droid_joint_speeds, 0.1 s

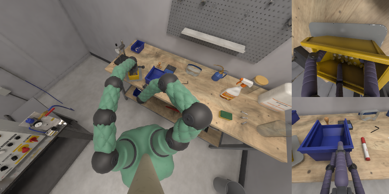R joints -9 19 71 80 -122 82 127, 538 -227 90, 67 -67 -30, -51 -72 48, 28. L joints -18 73 11 40 -30 46 144, 760 -74 53, 34 -6 -94, -89 -35 -30, 75. Torso joints 318. Camera 38 -17 869, 44 -11 -89, -24 -97 0

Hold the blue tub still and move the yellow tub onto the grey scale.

[0.00, 0.02, 0.00, -0.02, -0.01, 0.02, 0.00, 0.57, 0.01, 0.03, -0.03, -0.02, 0.05, 0.04, -0.04, 0.36, 0.000]
